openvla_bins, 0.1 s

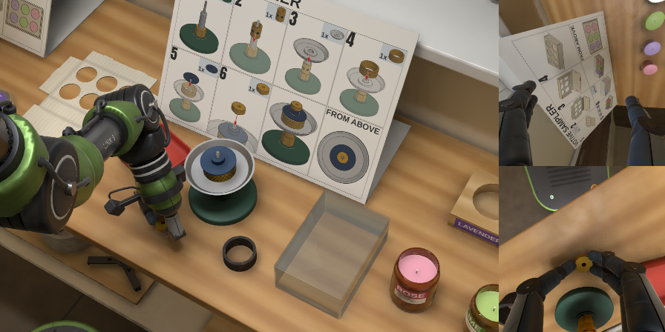R -140 93 1357, -1 53 85, -57 -70 43, 17, tips 0 -16 144, 12 17 146, -12 18 146. L -506 -425 1437, 12 18 98, -78 63 -2, 126, tips 0 75 145, 12 -74 147, -12 -74 147. Base. Camera 1154, -4 -60 -80

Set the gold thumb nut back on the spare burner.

128 126 125 128 128 128 3 128 128 128 128 128 128 128 128 128 128 128 128 128 128 128 255 128 128 128 128 128 128 128 128 128 128 128 128
